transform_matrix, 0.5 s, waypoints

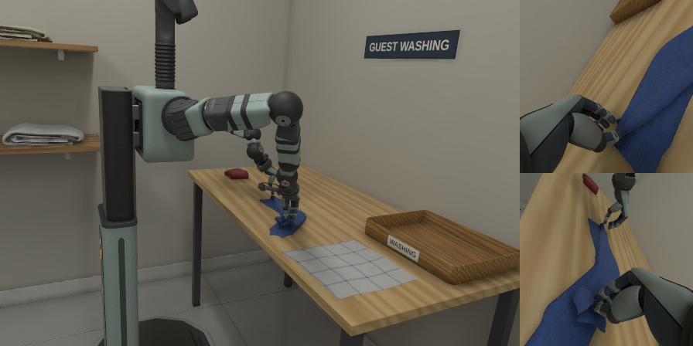R 440 -195 47, 0 1 -100, 71 70 0, 0, tips 13 29 104, 19 40 105, 3 38 106, -10 38 102. L 535 71 45, 1 0 -100, -99 15 -1, 14, tips 13 -26 104, 19 -52 106, 3 -54 105, -11 -55 103. Base. Camera -234 -1326 548, 43 87 -26, 90 -43 6
right matrix: -0.703 0.711 -0.004 0.440 0.711 0.703 0.011 -0.195 0.010 0.005 -1.000 0.047; gripper: 0.000; thumb: 0.013 0.029 0.104; index: 0.019 0.040 0.105; middle: 0.003 0.038 0.106; ring: -0.010 0.038 0.102
left matrix: -0.149 -0.989 0.007 0.535 -0.989 0.149 0.002 0.071 -0.003 -0.007 -1.000 0.045; gripper: 0.014; thumb: 0.013 -0.026 0.104; index: 0.019 -0.052 0.106; middle: 0.003 -0.054 0.105; ring: -0.011 -0.055 0.103
base: 0.000 0.000 0.000

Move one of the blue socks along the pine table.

right matrix: -0.895 0.447 -0.003 0.511 0.447 0.895 0.006 -0.129 0.005 0.005 -1.000 0.086; thumb: 0.015 0.051 0.095; index: 0.016 0.026 0.098; middle: 0.004 0.032 0.102
left matrix: -0.149 -0.989 0.006 0.559 -0.989 0.149 0.003 0.155 -0.004 -0.006 -1.000 0.096; gripper: 0.033; thumb: 0.013 -0.016 0.104; index: 0.018 -0.063 0.105; middle: 0.004 -0.063 0.105; ring: -0.010 -0.062 0.102
